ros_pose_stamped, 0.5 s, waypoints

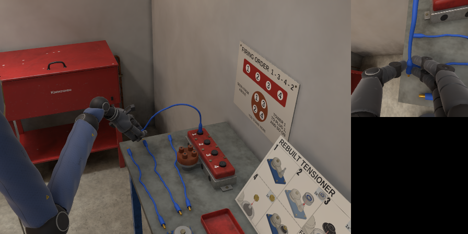R 667 30 933, 66 16 -74, -8 -96 -28, 8, tips 0 -16 176, 15 13 178, -15 15 178. Base. Camera 231 -1244 1865, 36 76 -54, 90 -43 1
pose: {position: {x: 0.6667, y: 0.0304, z: 0.9334}, orientation: {x: -0.928, y: 0.089, z: -0.342, w: 0.119}}
gripper: {position: 0.0080}
thumb: {thumb_x: 0.0000, thumb_y: -0.0163, thumb_z: 0.1763}
index: {index_x: 0.0152, index_y: 0.0133, index_z: 0.1781}
middle: {middle_x: -0.0152, middle_y: 0.0151, middle_z: 0.1780}
base: {forward: 0.0000, left: 0.0000, turn_left: 0.000}

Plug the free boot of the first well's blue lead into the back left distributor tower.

pose: {position: {x: 0.6758, y: 0.0129, z: 0.9661}, orientation: {x: -0.922, y: 0.081, z: -0.364, w: 0.107}}
gripper: {position: 0.0000}
thumb: {thumb_x: 0.0000, thumb_y: -0.0022, thumb_z: 0.1703}
index: {index_x: 0.0152, index_y: 0.0020, index_z: 0.1739}
middle: {middle_x: -0.0152, middle_y: 0.0041, middle_z: 0.1732}
